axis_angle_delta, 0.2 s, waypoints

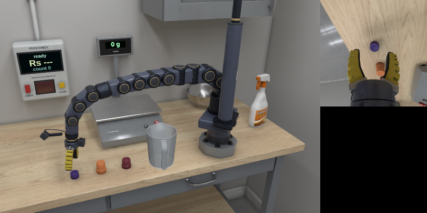R 433 434 76, 8 7 -99, 41 -91 -3, 59. Camera -245 1134 721, 38 -82 -42, -91 -42 1

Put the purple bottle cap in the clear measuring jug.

position: -0.1 -0.1 -1.0; gripper: 5.7
